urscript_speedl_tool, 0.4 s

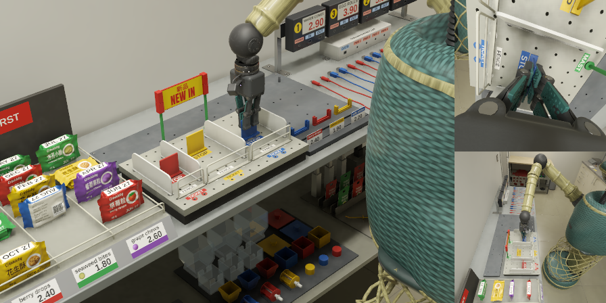R 17 919 1644, 0 100 0, -66 0 76, 3. Camera 975, -2 52 85, 100 4 0

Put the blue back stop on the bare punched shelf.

speedl(in_tool([0.001, -0.001, 0.012, 0.00, 0.00, 0.00]), a=5)
rq_move(255)
